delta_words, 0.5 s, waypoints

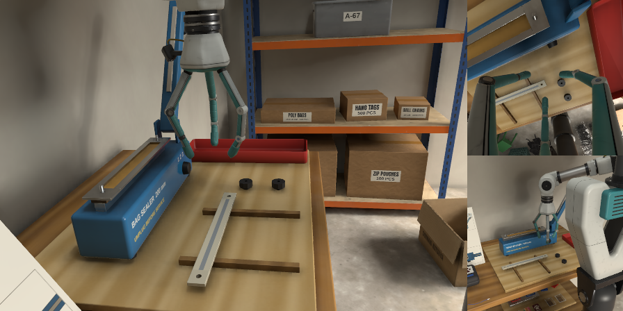R -53 237 651, 0 100 -1, 89 0 45, 71, tips 0 -42 199, 36 21 199, -36 21 199. Base. Camera 349, -2 36 93, 100 6 0

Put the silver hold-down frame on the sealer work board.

R left 108 up 37 near 53 cw 32 close 1t500500500i500500500m500500500 B500500500
